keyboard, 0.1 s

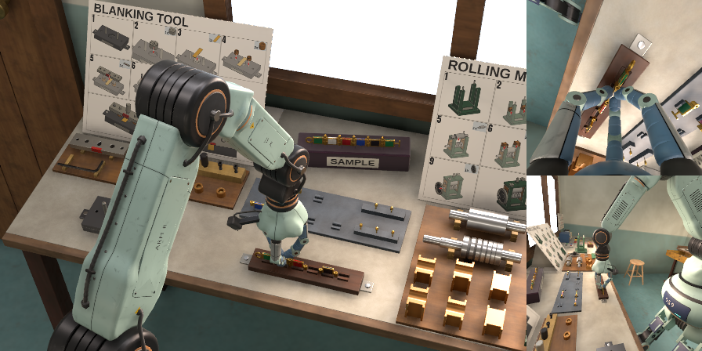R -29 1336 1045, -2 100 -5, 30 6 95, 0, tips 0 -10 146, 5 4 146, -6 4 145. Camera 2171, -4 73 69, 100 5 0

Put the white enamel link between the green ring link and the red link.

> z5 thumb 0 -3 2 index 2 1 1 middle -2 1 2
